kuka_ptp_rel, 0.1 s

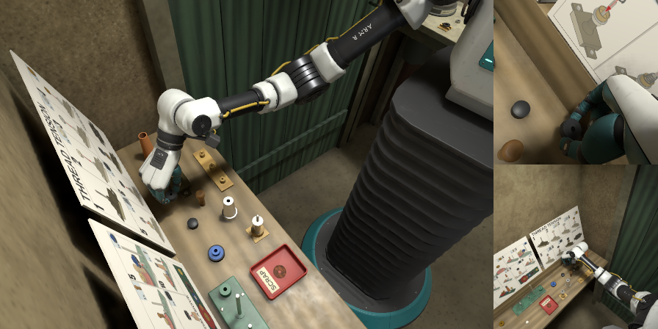R joints 29 29 73 40 -69 -24, 566 -421 77, 1 0 -100, 97 25 0, 12, tips 15 27 124, 15 64 126, 7 44 67, -9 40 58, -21 40 53. Torso joints 442. Base. Camera 727 17 774, -41 -43 -80, -71 71 -1

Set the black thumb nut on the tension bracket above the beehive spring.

PTP_REL {A1 0.87, A2 1.31, A3 -0.07, A4 3.27, A5 -2.26, A6 -3.89}
GRIP(0.0)
SET_middle({middle_x 0.0, middle_y 0.1, middle_z -1.4})
SET_little({little_x -0.2, little_y 0.4, little_z -1.1})
